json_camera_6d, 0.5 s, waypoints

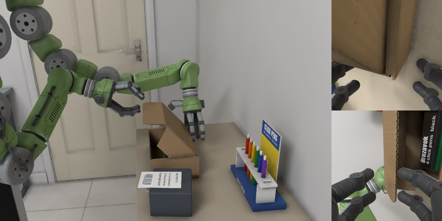R -93 -29 998, 95 26 19, -31 90 30, 31, tips 19 -24 147, 18 23 147, -18 23 147, -18 -24 147. L 112 98 1117, 12 99 -4, -7 4 100, 80, tips 19 48 147, 18 -48 147, -18 -47 147, -18 47 147. Base. Camera 535, -4 -93 -35
{"right": {"position": [-0.093, -0.029, 0.998], "rotation": [0.094, 0.347, -0.933, -0.312, 0.900, 0.304], "gripper": 0.031, "thumb": [0.019, -0.024, 0.147], "index": [0.018, 0.023, 0.147], "middle": [-0.018, 0.023, 0.147], "ring": [-0.018, -0.024, 0.147]}, "left": {"position": [0.112, 0.098, 1.117], "rotation": [-0.990, 0.119, -0.076, -0.072, 0.044, 0.996], "gripper": 0.080, "thumb": [0.019, 0.048, 0.147], "index": [0.018, -0.048, 0.147], "middle": [-0.018, -0.047, 0.147], "ring": [-0.018, 0.047, 0.147]}, "base": [0.000, 0.000, 0.000]}

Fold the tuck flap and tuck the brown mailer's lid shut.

{"right": {"position": [-0.070, -0.059, 0.990], "rotation": [0.092, 0.343, -0.935, -0.646, 0.735, 0.206], "gripper": 0.034, "thumb": [0.019, -0.025, 0.147], "index": [0.018, 0.025, 0.147], "middle": [-0.018, 0.025, 0.147], "ring": [-0.018, -0.025, 0.147]}, "left": {"position": [0.113, 0.098, 1.117], "rotation": [-0.990, 0.119, -0.075, -0.070, 0.043, 0.997], "gripper": 0.079, "thumb": [0.019, 0.048, 0.147], "index": [0.018, -0.048, 0.147], "middle": [-0.018, -0.048, 0.147], "ring": [-0.018, 0.048, 0.147]}, "base": [0.000, 0.000, 0.000]}
